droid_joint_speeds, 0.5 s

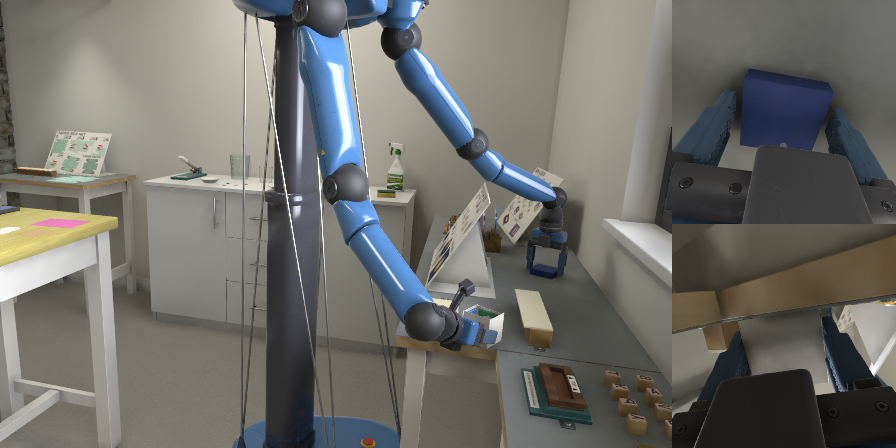R joints 17 10 42 71 -79 54, 444 -111 847, 23 90 -37, -97 25 0, 66. L joints 36 34 33 0 -67 -137, 494 513 842, 0 0 -100, -98 20 0, 86. Torso joints 841. Base. Camera 692 -1190 1318, -48 85 -22, 86 50 4

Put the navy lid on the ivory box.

[0.00, 0.00, 0.00, 0.00, 0.00, 0.00, 0.34, 0.00, 0.00, 0.00, 0.00, 0.00, 0.00, 0.28, 0.000, 0.000, 0.000, 0.000]
